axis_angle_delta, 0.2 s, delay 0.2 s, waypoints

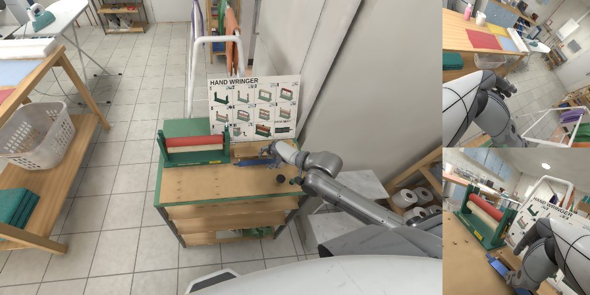R 497 -316 111, 32 32 -89, 88 26 41, 20, tips 14 25 134, 17 75 136, 7 47 81, -11 43 72. L 590 238 644, 61 -69 -39, -58 -72 37, 104, tips 9 10 133, 25 -112 135, 6 -113 135, -11 -113 131. Base. Head -17 52. Camera 126 -22 755, 59 -18 -79, -29 -96 0

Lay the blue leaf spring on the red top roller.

right position: 0.4 -1.9 -1.2; rotation: 0.63 0.21 -0.75 9.4; gripper: 2.0; thumb: -0.1 -0.1 -0.1; index: 0.0 0.0 0.0; middle: -0.1 0.0 -0.1; ring: 0.0 0.0 0.0
left position: 0.0 0.0 0.0; rotation: 0.12 -0.95 0.28 0.1
base: 0.0 0.0 0.1
